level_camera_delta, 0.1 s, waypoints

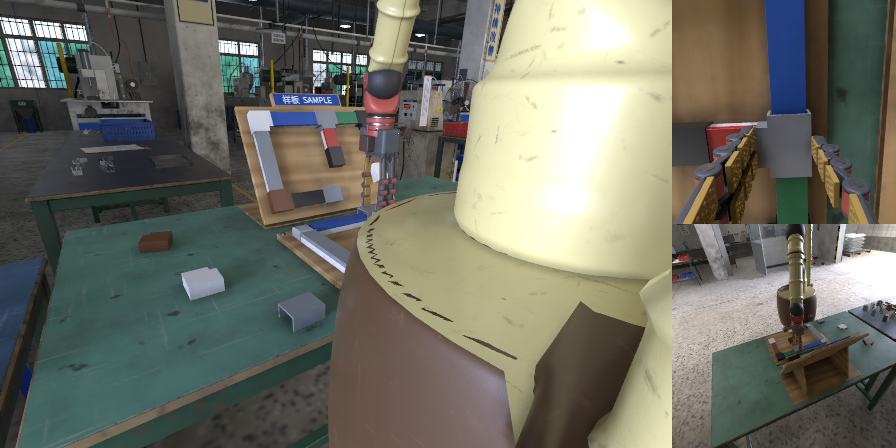R 102 243 796, 0 100 0, -55 0 83, 53. Base. Camera 307, 1 36 93, 100 -2 0

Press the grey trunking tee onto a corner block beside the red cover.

R500517499500500500491 B500501500
